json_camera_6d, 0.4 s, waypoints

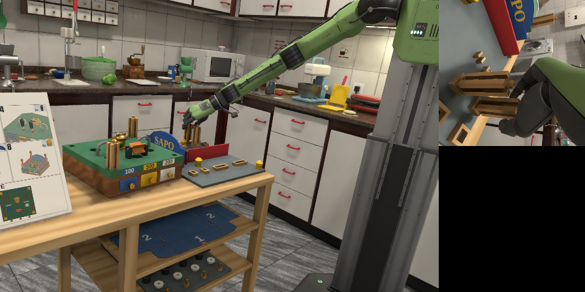R -126 -81 1442, -54 55 64, -71 11 -69, 22, tips 15 21 124, 15 73 125, 6 43 75, -10 40 66. Base. Camera 1225, 12 -95 -28
{"arm": {"position": [-0.126, -0.081, 1.442], "rotation": [0.451, 0.830, -0.328, -0.713, 0.114, -0.692], "gripper": 0.022, "thumb": [0.015, 0.021, 0.124], "index": [0.015, 0.073, 0.125], "middle": [0.006, 0.043, 0.075], "ring": [-0.010, 0.040, 0.066]}, "base": [0.000, 0.000, 0.000]}

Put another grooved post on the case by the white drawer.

{"arm": {"position": [-0.126, -0.081, 1.442], "rotation": [0.450, 0.831, -0.328, -0.713, 0.113, -0.692], "gripper": 0.015, "thumb": [0.015, 0.026, 0.124], "index": [0.015, 0.068, 0.125], "middle": [0.006, 0.043, 0.075], "ring": [-0.009, 0.040, 0.066]}, "base": [0.000, 0.000, 0.000]}
